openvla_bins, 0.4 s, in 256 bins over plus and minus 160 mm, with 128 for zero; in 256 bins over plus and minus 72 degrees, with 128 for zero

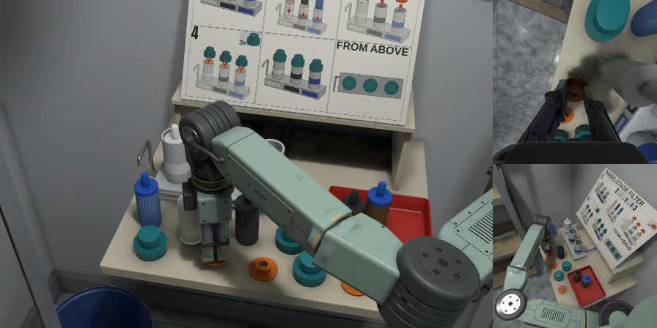R -55 137 984, -1 76 65, -14 -64 75, 26. Base. Camera 791, 1 -76 -65

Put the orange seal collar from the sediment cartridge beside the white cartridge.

128 135 134 128 128 128 47 128 128 128
